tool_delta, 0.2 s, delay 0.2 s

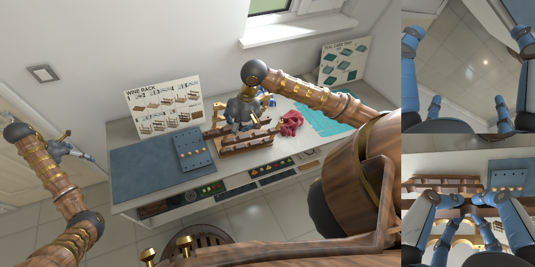R 166 650 470, 0 100 -1, -87 0 49, 29, tips 0 -25 178, 25 -1 177, -2 24 177, -25 1 178. L -640 818 357, 0 100 0, 95 0 30, 195, tips 0 110 179, 110 0 179, 0 -110 179, -110 0 179. Base. Head -18 56. Camera 942, 0 83 55, 100 0 0

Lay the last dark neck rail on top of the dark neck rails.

R423448491500499502485t500508496i491507495m507491495r512491494 L500500500 B500500500
